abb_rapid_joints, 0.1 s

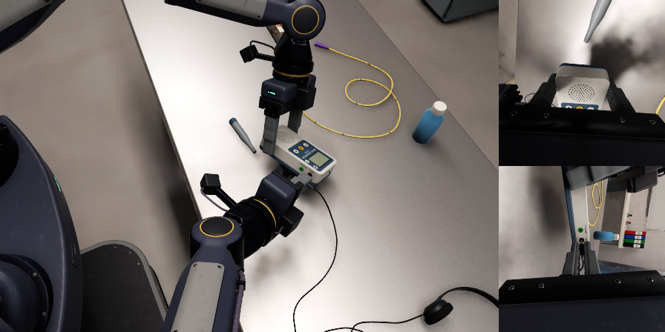R joints 51 53 52 122 3 -30 20, 558 -163 88, 83 36 -43, 40 17 90, 6. L joints -10 73 17 42 -8 80 -41, 579 -56 60, -29 -39 -87, 83 35 -43, 70. Torso joints 537. Camera 322 -425 688, 24 47 -85, 90 -44 1
T_ROB_R: MoveAbsJ [51.1,52.9,51.8,121.8,3.4,-30.5,19.7], vmax, fine, tool0;
T_ROB_R: g_MoveTo 6.4;
T_ROB_L: MoveAbsJ [-10.3,73.5,17.2,42.3,-7.9,80.3,-40.8], vmax, fine, tool0;
T_ROB_L: g_MoveTo 69.7;
Set_torso [537.0];

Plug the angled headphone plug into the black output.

T_ROB_R: MoveAbsJ [50.5,53.7,51.5,120.5,3.3,-29.8,19.5], vmax, fine, tool0;
T_ROB_R: g_MoveTo 0.0;
T_ROB_L: MoveAbsJ [-10.3,73.4,17.2,42.4,-7.8,80.3,-40.9], vmax, fine, tool0;
T_ROB_L: g_MoveTo 59.7;
